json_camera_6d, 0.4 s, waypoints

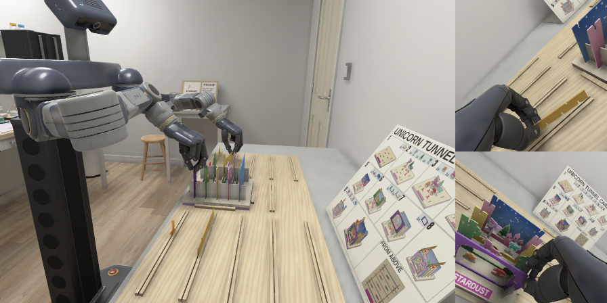R -98 42 799, 7 95 29, 98 -2 -18, 4, tips 14 36 124, 24 55 126, 6 56 125, -10 42 56, -22 42 51. L 20 -1 1108, 4 96 28, -96 -4 29, 0, tips 15 -40 124, 24 -52 125, 7 -52 125, -10 -43 56, -22 -42 51. Base. Camera 1197, 1 -96 -29
{"right": {"position": [-0.098, 0.042, 0.799], "rotation": [0.169, -0.303, 0.938, 0.983, -0.019, -0.183], "gripper": 0.004, "thumb": [0.014, 0.036, 0.124], "index": [0.024, 0.055, 0.126], "middle": [0.006, 0.056, 0.125], "ring": [-0.010, 0.042, 0.056], "little": [-0.022, 0.042, 0.051]}, "left": {"position": [0.020, -0.001, 1.108], "rotation": [-0.293, 0.279, -0.915, -0.955, -0.040, 0.293], "gripper": 0.000, "thumb": [0.015, -0.040, 0.124], "index": [0.024, -0.052, 0.125], "middle": [0.007, -0.052, 0.125], "ring": [-0.010, -0.043, 0.056], "little": [-0.022, -0.042, 0.051]}, "base": [0.000, 0.000, 0.000]}

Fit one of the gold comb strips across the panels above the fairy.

{"right": {"position": [-0.097, 0.019, 0.786], "rotation": [0.168, -0.303, 0.938, 0.983, -0.020, -0.183], "gripper": 0.014, "thumb": [0.015, 0.032, 0.124], "index": [0.024, 0.061, 0.126], "middle": [0.006, 0.061, 0.125], "ring": [-0.010, 0.040, 0.064], "little": [-0.021, 0.039, 0.058]}, "left": {"position": [0.017, -0.044, 1.046], "rotation": [-0.703, 0.196, -0.684, -0.711, -0.159, 0.685], "gripper": 0.001, "thumb": [0.015, -0.051, 0.120], "index": [0.022, -0.048, 0.123], "middle": [0.006, -0.044, 0.122], "ring": [-0.010, -0.043, 0.055], "little": [-0.021, -0.041, 0.051]}, "base": [0.000, 0.000, 0.000]}
